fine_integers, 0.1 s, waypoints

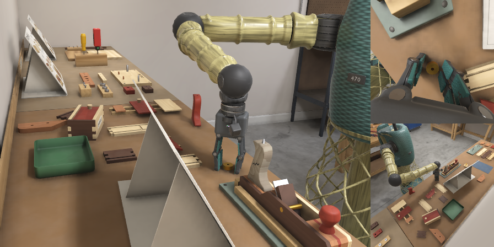R 664 -39 880, 0 0 -100, 65 -76 0, 43. Base. Camera 1278 673 1324, -52 -79 -34, -84 54 3
66414,-3864,87965,-29466,-10828,-42,4296,0,0,0

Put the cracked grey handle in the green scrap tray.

66432,-3895,89241,-29531,-10766,33,4294,6,0,1
